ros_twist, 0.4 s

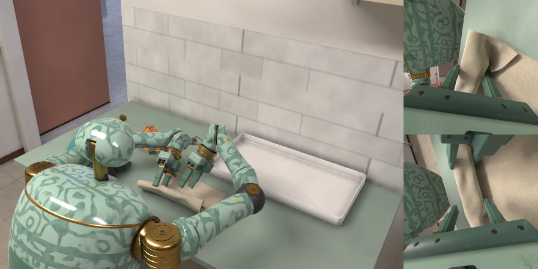R 514 -55 84, -52 25 -82, 84 0 -54, 60. L 488 53 40, -85 -21 -49, 50 0 -86, 50. Base. Camera -439 -750 972, 72 48 -50, 57 -82 2

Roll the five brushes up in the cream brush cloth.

right_twist: {linear: {x: -0.031, y: 0.000, z: 0.015}, angular: {x: 0.02, y: -0.70, z: -0.03}}
right_gripper: {position: 0.059}
left_twist: {linear: {x: 0.000, y: 0.000, z: 0.000}, angular: {x: 0.00, y: 0.00, z: 0.00}}
left_gripper: {position: 0.045}
cmd_vel: {linear: {x: 0.000, y: 0.000}, angular: {z: 0.000}}
